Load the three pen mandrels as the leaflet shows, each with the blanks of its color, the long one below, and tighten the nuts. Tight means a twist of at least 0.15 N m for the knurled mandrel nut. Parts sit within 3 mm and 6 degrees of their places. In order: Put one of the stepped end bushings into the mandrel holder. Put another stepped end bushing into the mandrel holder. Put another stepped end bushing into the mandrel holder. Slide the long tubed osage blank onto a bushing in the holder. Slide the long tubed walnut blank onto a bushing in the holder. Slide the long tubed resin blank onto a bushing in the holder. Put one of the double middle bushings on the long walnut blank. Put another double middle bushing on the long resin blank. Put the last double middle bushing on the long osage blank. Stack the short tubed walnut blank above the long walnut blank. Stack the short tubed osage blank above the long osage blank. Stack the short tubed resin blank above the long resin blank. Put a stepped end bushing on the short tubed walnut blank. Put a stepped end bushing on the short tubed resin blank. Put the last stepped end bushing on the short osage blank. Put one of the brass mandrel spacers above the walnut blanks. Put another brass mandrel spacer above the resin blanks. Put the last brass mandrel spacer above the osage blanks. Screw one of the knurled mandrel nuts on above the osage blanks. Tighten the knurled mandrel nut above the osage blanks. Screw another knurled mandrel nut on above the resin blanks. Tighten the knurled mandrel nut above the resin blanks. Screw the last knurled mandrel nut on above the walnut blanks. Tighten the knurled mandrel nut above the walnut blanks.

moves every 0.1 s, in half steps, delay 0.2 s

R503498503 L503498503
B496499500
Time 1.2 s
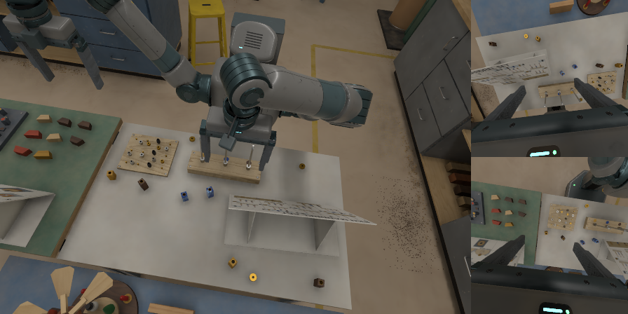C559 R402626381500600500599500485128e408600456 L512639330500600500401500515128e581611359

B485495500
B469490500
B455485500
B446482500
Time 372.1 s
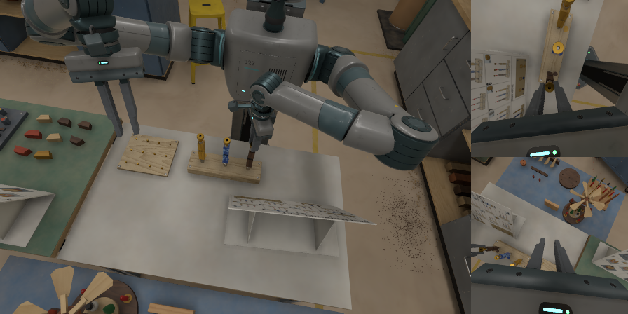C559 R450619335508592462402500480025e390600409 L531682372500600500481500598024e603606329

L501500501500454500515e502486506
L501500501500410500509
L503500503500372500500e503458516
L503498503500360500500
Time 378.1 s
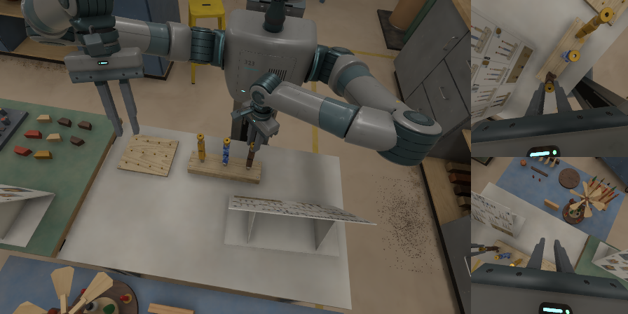C559 R449619335508592462402500480025e390600409 L531682372500600500458500591024e603605330

hold
hold
hold
hold
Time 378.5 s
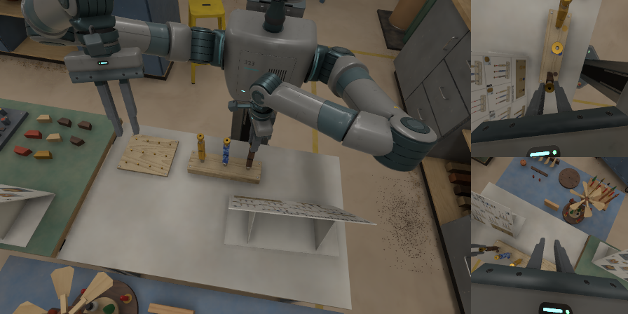C559 R449619335508592462402500480025e390600409 L531682372500600500483500599024e603607329

L503500503500454500515
L503500503500410500509e502472509
L503500503500372500500
L503498503500358500500e500452518
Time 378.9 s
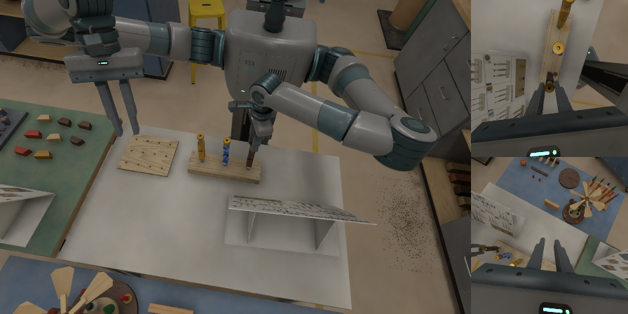C559 R449619335508592462402500480025e390600409 L531683372500600500458500591032e603605329

L503498503500354500500
L501496501500354500500e503452519
L503496500500354500500
L503498500500354500500e501450523
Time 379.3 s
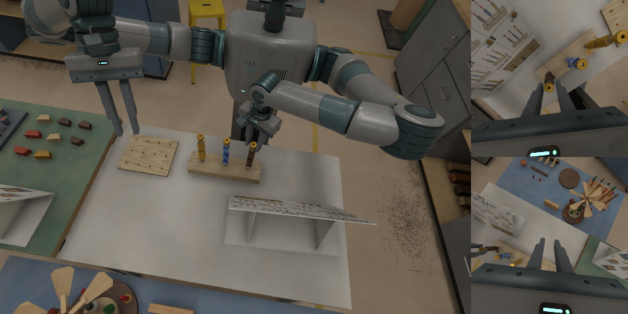C559 R449619335508592462402500480025e390600409 L531683373500600500406500533033e603598332

L504498502500352500500
L501498501499352501500e498448525
L501498501500354503500e498448528
L503498503500354503500
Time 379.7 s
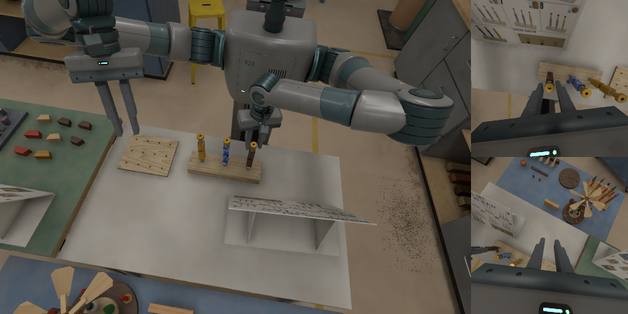C559 R449619335508592462402500480025e390600409 L531682372501600500407500464033e603589336

L503498503501354501500
L503498503500354500500e489446533
L501498501500354500500
L501498501500352500500e485438543
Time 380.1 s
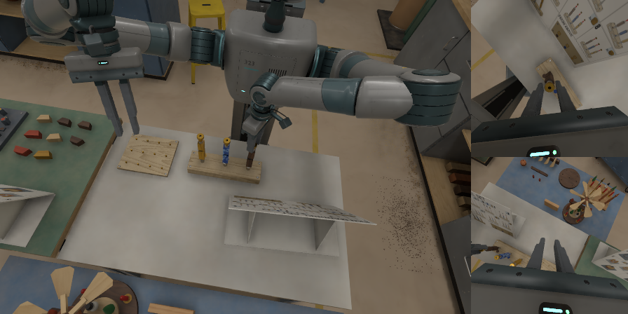C559 R450619335508592462402500480025e390600409 L531682373500600500470500405033e602581341

L501498501499352501500
L504498502499352501500
L504498502500354500500e477438552
L504498502500354500500
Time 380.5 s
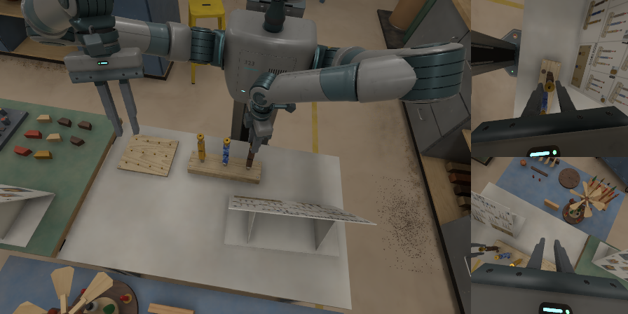C559 R449619335508592462402500480025e390600409 L531682373500600500540500408033e599571348

L501498501500354500500
L501498501500354500500
L501498501499354501500
L503498500499354501500e456440579
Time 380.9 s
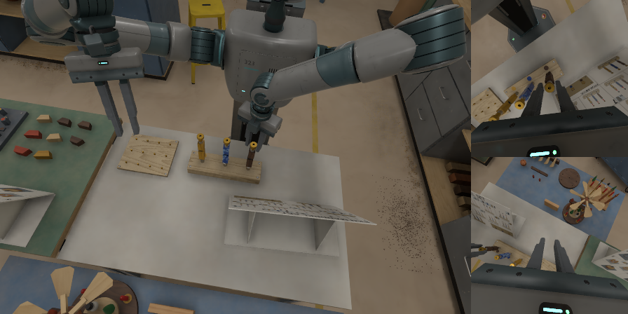C559 R449619335508592462402500480025e390600409 L531682373500600500597500475033e594560358

L504498502500354500500
L503498500500360500500
L501498501500398500500
L503498500500442500500
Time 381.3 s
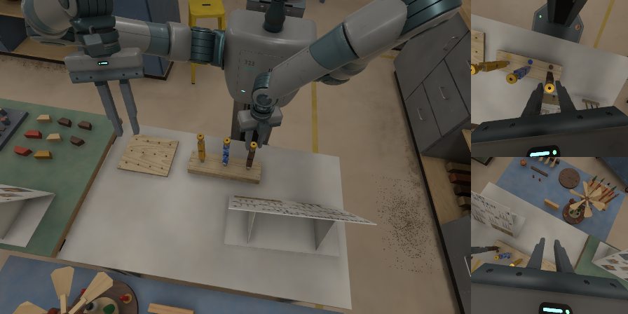C559 R449619336508592462402500480025e390600409 L531682373500600500590500543033e587551370

hold
hold
hold
hold
